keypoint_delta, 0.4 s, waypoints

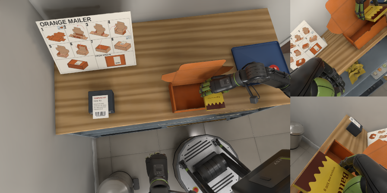R 333 906 244, 0 100 -1, -99 0 -12, 85, tips 15 -1 125, 21 98 126, 4 99 126, -12 99 122, -28 97 106. L 65 824 -67, 0 100 1, 3 1 -100, 0, tips 15 -43 124, 21 -53 125, 4 -50 125, -13 -51 121, -28 -53 110. Base. Camera 1026, 1 97 24, 100 -1 0

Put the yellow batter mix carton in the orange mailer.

R439508506485500499513499502t501523501i500484502m500497500r500495501l500500500 L500500500501500500501500500t500497499i501502499m500501500r500500500l500500500 B500500500
